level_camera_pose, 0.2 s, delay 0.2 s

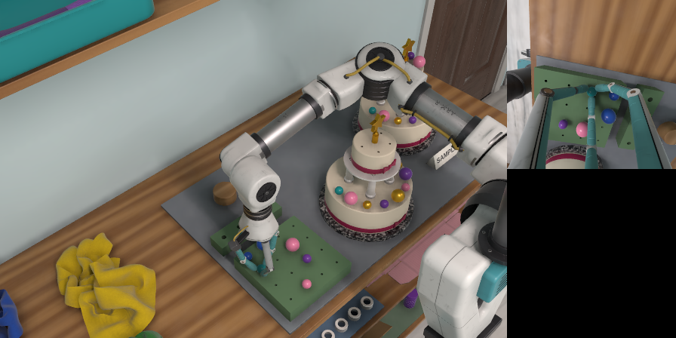R -30 1091 759, 0 100 0, -38 0 93, 18, tips 0 -14 200, 13 8 200, -14 9 200. Camera 1158, -3 71 70, 100 4 0
R492773440500600500462500593018t500500500i500500500m500500500

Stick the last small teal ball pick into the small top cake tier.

R492773440500600500463500593001t500506498i493496497m507496498
